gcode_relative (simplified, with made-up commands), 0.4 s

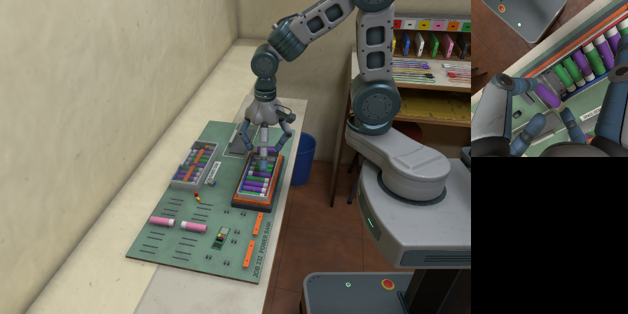R 411 -196 82, 0 0 -100, 100 -7 0, 60, tips 0 -39 157, 126 0 136, 0 40 158, -20 0 125. Base. Camera 458 687 686, 4 -81 -59, -100 -2 -3

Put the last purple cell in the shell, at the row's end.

G91 G1 X1.0 Y15.2 Z-3.6 A0.0 B-0.2 C-8.0 S45.1
